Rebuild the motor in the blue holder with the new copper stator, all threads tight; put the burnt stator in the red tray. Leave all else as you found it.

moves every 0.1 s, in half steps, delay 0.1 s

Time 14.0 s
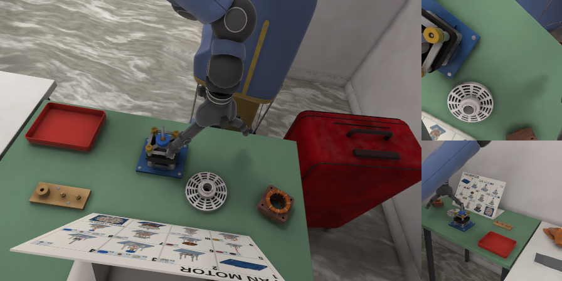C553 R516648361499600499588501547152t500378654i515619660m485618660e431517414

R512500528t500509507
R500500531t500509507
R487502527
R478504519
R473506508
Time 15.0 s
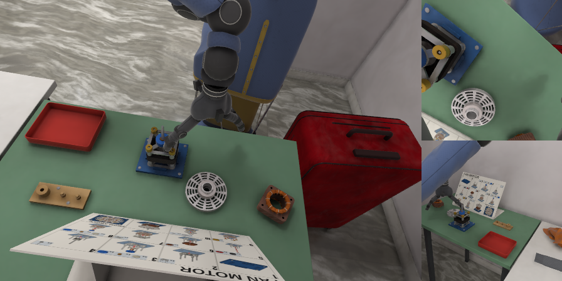C553 R512647364498600498589503546152t500382657i515619660m485618660e428516417

R523502485t500503502
R530500496
R530500508
R525500519t500506505
R514500526t500507505
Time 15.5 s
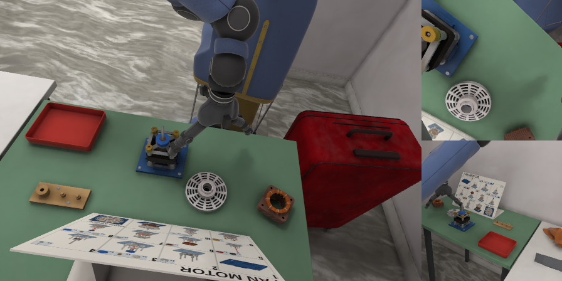C553 R518648361499600499588502547152t500379654i515619660m485618660e431517414

R502502528t500507506
R489502525t500507506
R480504521e467510517
R475504509
R475506497t500506504
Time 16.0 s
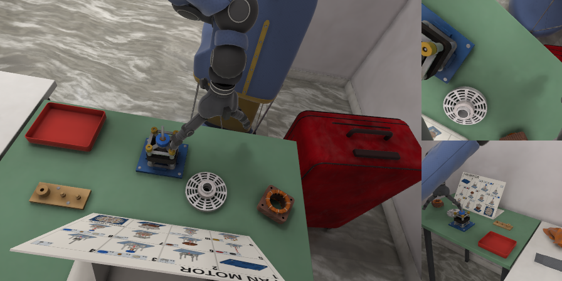C553 R516647367498600498588503548152t500382657i515619660m485618660e430516416

R480506484t500505503
R487506476
R500504473t500503502
R513504475
R525504484t500503503
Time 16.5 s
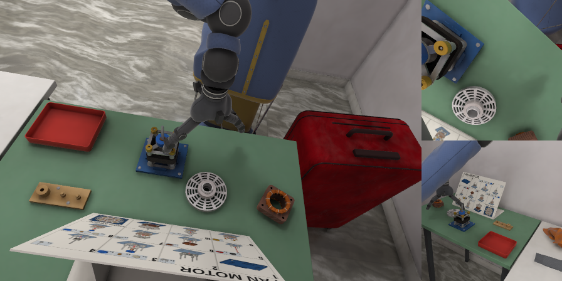C553 R513647362498600499589503546152t500382657i515619660m485618660e428517417

R530502496
R528500508
R525500519
R514502526t500507505e489504504
R502502528
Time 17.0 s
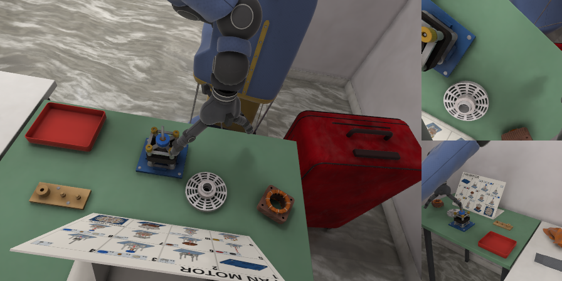C553 R519647363498600499588502547152t500379655i515619660m485618660e432517413

R489502527t500507506
R480504521
R473504508
R472506496505502495500t500505503
R480506484t500504502
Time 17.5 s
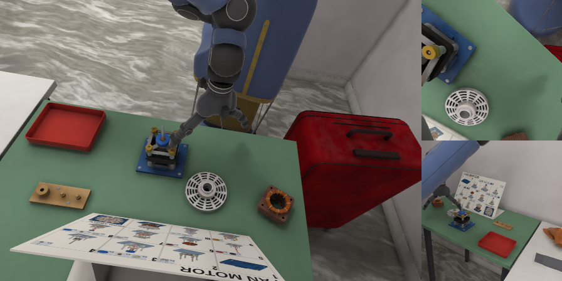C553 R515647367497600498588503547152t500383659i515619660m485618660e429516417

R489506476t500503502
R502506473t500503502
R513504475t500503502
R523504485
R528502496e504508489
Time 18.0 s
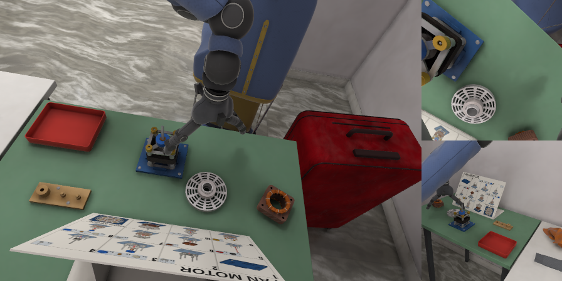C553 R514647361498600499589502546152t500381656i515619660m485618660e429517415

R528500508
R525500519
R514500526t500506506
R502502528t500507506
R489502525
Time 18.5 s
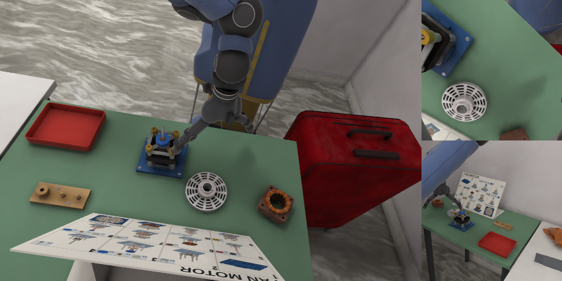C553 R519647364498600499588502548152t500380656i515619660m485618660e432516414

R480504521
R473504508t500505504
R472506496
R478506484t500503502
R489506476t500502502e479518498
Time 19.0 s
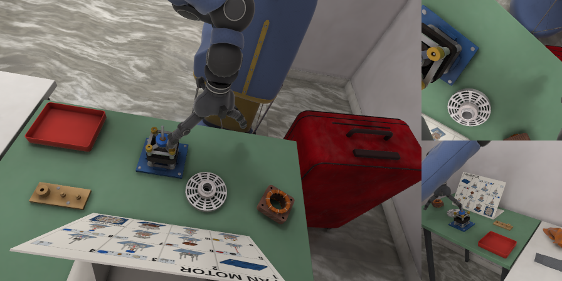C553 R513647366497600498588503547152t500383658i515619660m485618660e428516417

R502506473t500502502
R513504477
R514502487
Rt500504503
hold
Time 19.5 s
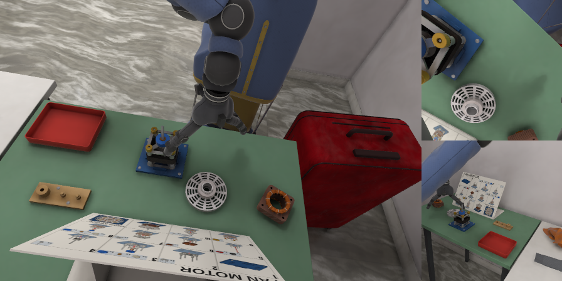C553 R514647361498600500588502547152t500380656i515619660m485618660e429517415

Rt500505503
R504502501
R514502499
R522500499
R526500507t500506505
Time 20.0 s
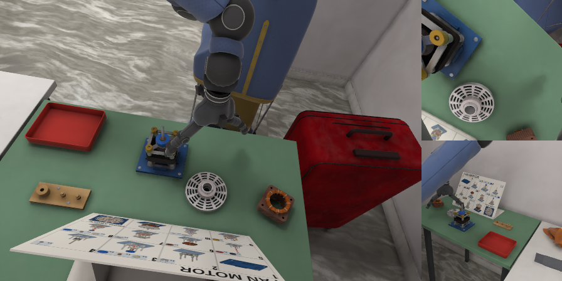C553 R515647361499600500588501547152t500379655i515619660m485618660e429518415

R524500515t500507505
R515500523
R506500527t500507505
R494500528t500506505e476506513
R485502526e469506517
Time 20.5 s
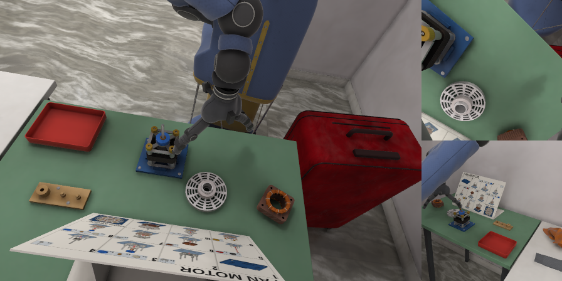C553 R519647364498600499587502550152t500379655i515619660m485618660e432517414

R478504521t500508507
R472506512
R469508500t500508506
R470510492
R476506491
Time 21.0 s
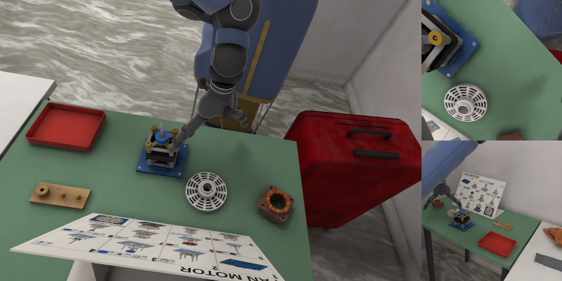C553 R515646365495600498584505554152t500384659i515619660m485618660e431514417

R494492489t500502502
R513486493t500502502
R523484493t500501500
R508484480t500500499
R489486466t500496497e492504502
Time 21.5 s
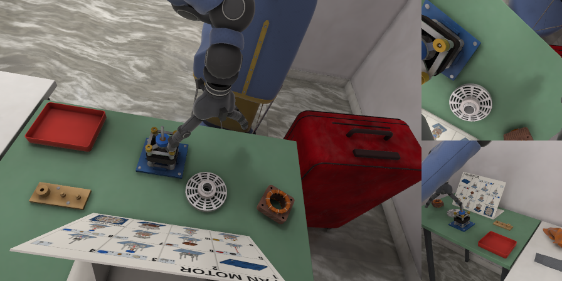C553 R515644363499600500588501548152t500386660i515619660m485618660e428516417

R484490473t500495497
hold
hold
hold
R509500523
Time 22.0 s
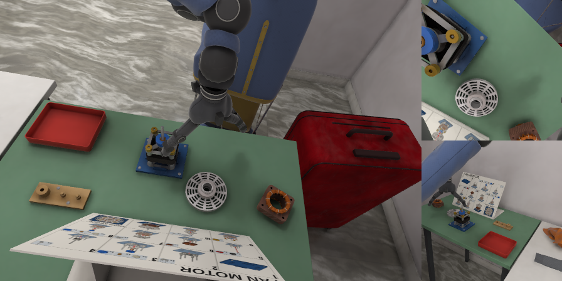C553 R512643359500600501588499547152t500381657i515619660m485618660e427516418

R516502546t500500499
R522504567e492496512
R522504575e491494514
R505504571e480498521
R482502557
